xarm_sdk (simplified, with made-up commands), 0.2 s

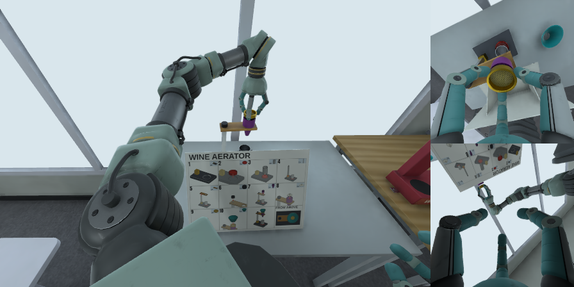R 371 -25 304, 0 100 0, -61 0 79, 60, tips 0 -38 146, 33 19 146, -33 19 147. L 528 497 257, 0 0 -100, 92 -40 0, 48, tips 0 31 146, 28 -16 146, -28 -16 146. Base. Head 56 40. Camera 73 72 606, 42 64 -65, 83 -55 0
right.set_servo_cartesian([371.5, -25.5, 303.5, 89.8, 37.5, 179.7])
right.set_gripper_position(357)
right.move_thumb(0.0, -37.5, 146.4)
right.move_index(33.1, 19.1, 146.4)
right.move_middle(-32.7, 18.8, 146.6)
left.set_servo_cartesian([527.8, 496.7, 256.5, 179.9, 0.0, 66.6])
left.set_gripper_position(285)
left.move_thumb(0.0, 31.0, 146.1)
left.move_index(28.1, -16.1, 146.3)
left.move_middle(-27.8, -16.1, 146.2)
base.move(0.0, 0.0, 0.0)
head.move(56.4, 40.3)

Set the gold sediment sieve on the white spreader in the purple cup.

right.set_servo_cartesian([371.4, -25.6, 303.6, 89.8, 37.6, 179.7])
right.set_gripper_position(355)
right.move_thumb(0.0, -37.8, 146.2)
right.move_index(33.4, 19.4, 146.3)
right.move_middle(-32.8, 18.9, 146.5)
left.set_servo_cartesian([527.4, 496.7, 255.8, 179.8, -0.2, 66.7])
left.set_gripper_position(198)
left.move_thumb(0.0, 20.9, 142.7)
left.move_index(14.1, -8.7, 141.9)
left.move_middle(-13.7, -8.4, 141.1)
base.move(0.0, 0.1, 0.0)
